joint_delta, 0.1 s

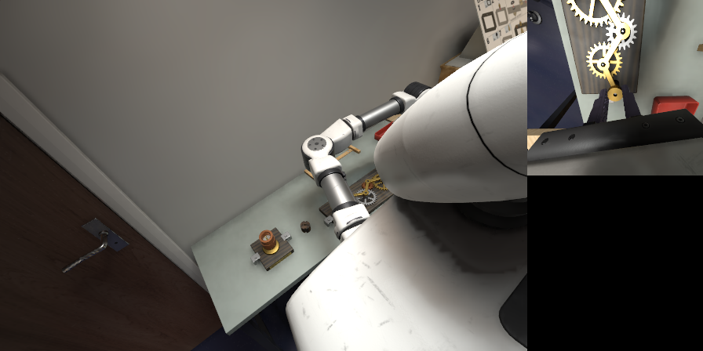R joints 18 96 87 88 84 93 157, 505 -497 66, -1 0 -100, 99 13 -1, 24. Torso joints 506. Base. Camera 148 202 746, 68 -26 -68, -56 -79 -26

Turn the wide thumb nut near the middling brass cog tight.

R498498498501503498556515 B500500500
